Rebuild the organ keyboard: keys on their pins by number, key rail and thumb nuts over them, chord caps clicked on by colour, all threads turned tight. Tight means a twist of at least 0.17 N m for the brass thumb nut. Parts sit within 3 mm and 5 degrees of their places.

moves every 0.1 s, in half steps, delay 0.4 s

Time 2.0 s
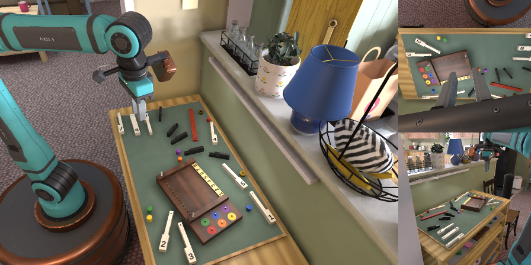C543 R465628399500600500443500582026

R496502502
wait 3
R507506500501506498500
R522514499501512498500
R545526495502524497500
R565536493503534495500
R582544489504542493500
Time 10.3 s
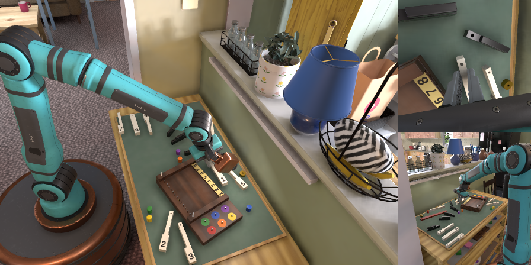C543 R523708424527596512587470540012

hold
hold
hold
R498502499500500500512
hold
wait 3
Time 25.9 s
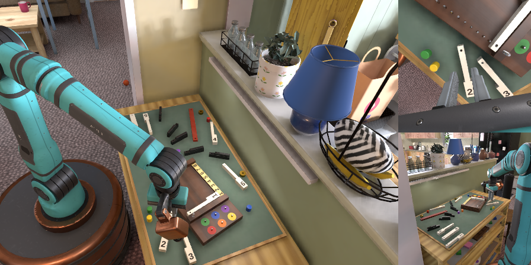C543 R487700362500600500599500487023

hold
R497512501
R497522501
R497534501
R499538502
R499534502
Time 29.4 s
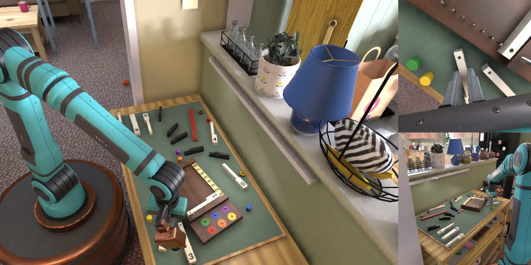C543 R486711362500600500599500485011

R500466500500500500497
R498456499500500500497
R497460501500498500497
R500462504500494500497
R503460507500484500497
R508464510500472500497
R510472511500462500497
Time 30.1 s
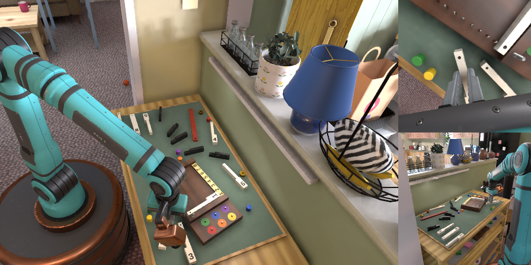C543 R486705362500600500599500485011

R513480513500454500497
R513484513500450500497
R513486513501450498497
R513488513501450498497
R513488513501450498497
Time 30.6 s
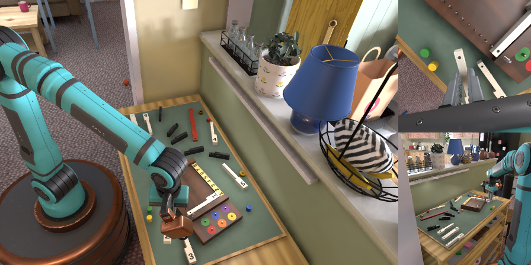C543 R488698363499600500600500505011

R513488513498450499497
R513490513498450499497
R512490514500452500497
R512492514500450500497
R514492516500450500497
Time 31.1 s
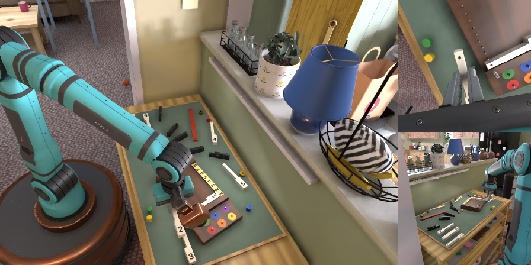C543 R491695366500600500591500541011

R515492514500450500497
R515492514500450500497
R513494513500452500497
R513494513501450498497
R513496513501450498497
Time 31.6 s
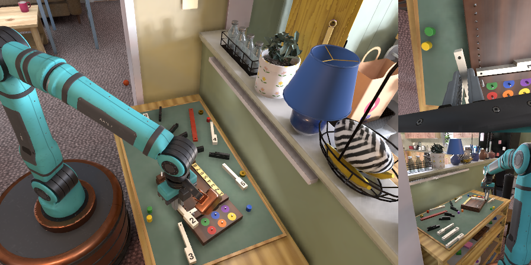C543 R494693369500600500570500571011

R513496513500450500497
R512498514500450500497
R512498514500450500497
R513498513500450500497
R513498513500450500497
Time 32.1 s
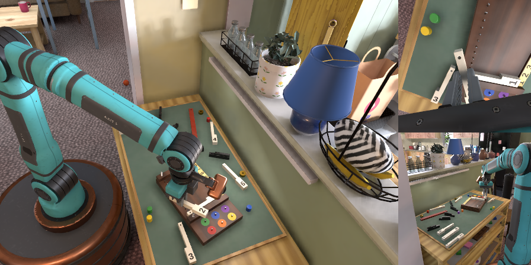C543 R497692371500600500540500592011

R513500513500452500497
R513500513500452500497
R513500513500450500497
R515500514500450500497
R512502514500450500497
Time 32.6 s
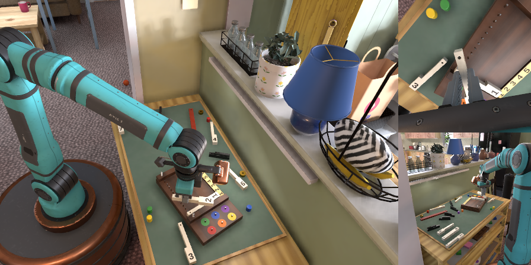C543 R500691374500600500505500600011

R513504513500450500497
R513506513500450500497
R513508513500452500497
R512514512500458500497
R508520510501466498497
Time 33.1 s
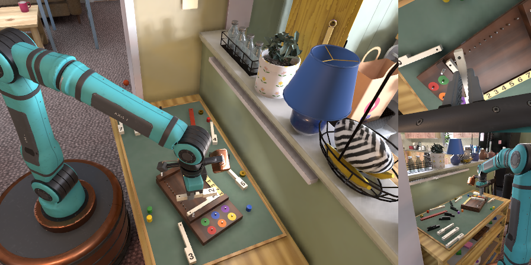C543 R503691377500600499469500595011

R504530505503478499497
R501536503500490500497
R499534502500498500497
R499526502500500500497
R499514502500500500497
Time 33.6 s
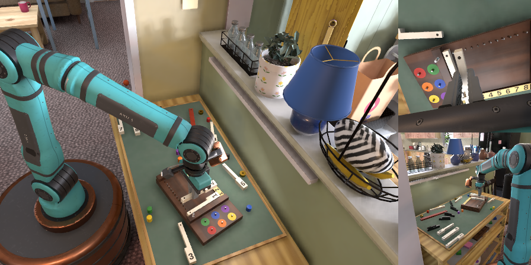C543 R506694379500600500442500582011

R498508499500500500497
R497504501500500500497
R497502501500500500497
R499500502500500500497
R500500500500500500497
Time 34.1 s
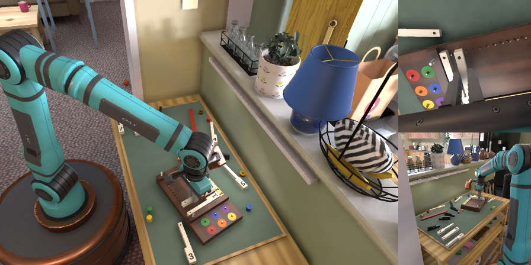C543 R506700379500600500441500581011

R500500500500500500497
R500504500500500500497
R499510502500498500497
R500514500500498500497
R501512498500500500497
R502510497500502500497
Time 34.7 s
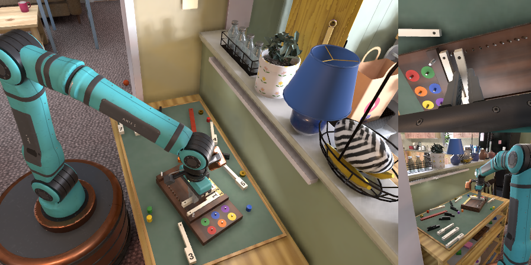C543 R506700379499600500441500581011

R501508498500502500497
R498512499501500498497
R498516499499500497497
R498518499498500499497
R500516500500500500497
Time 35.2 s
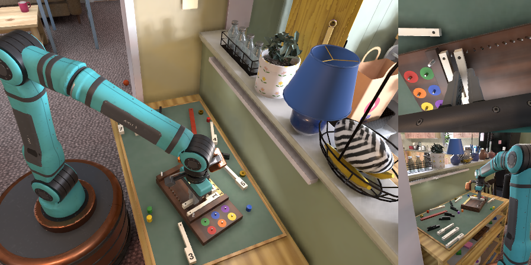C543 R507702379499600500441500581011

R499512502500500500497
R499508502500500500497
R497504501500500500497
R497502501500500500504
hold
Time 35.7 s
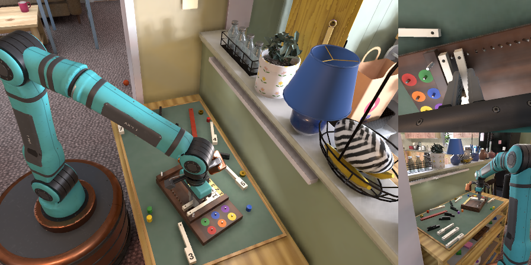C543 R507705379500600500441500581011

hold
R499502502500500500510
R499502502500500500505
hold
hold
hold
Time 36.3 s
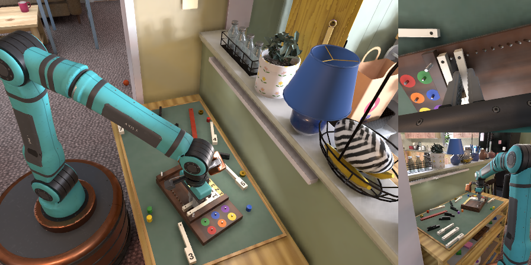C543 R506705379500600500441500581011

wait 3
R500500500
hold
hold
R500484500
R498468499
R498462499500502500500
R497470498500506500500
R495480492500516500500
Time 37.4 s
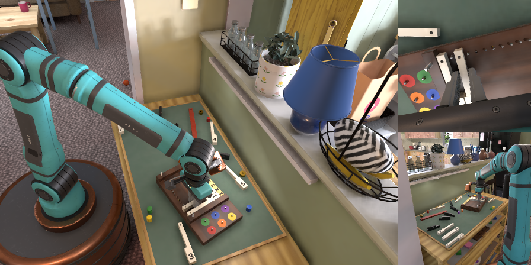C543 R507705379500600500441500581016

R494482487500528500500
R493484481500538500500
R492486479500546500500
R491490476498550499500
R492492474498550499507
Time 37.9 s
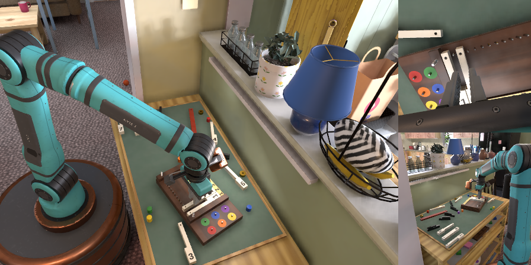C543 R506699377500600500448500585016

R492494474498550499500
R491496476500550500500
R491496476500550500500
R490496475500550500500
R490496475500550500500
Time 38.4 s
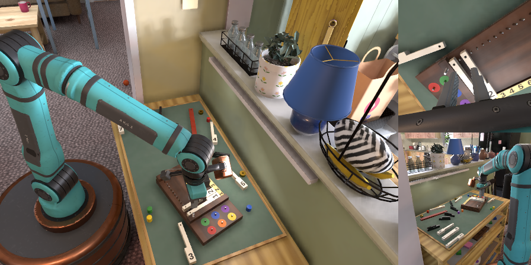C543 R505696372500600500480500598023

R491498476500550500500
R491500476498550499500
R491500476498550499500
R491500476498550499500
R491502476500550500500
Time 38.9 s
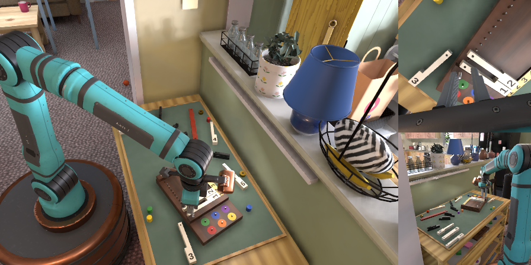C543 R503695367500600500517500599023

R491504476500548500500
R491504476500548500500
R492504474500550500500
R492504474500550500500
R491506476500550500500
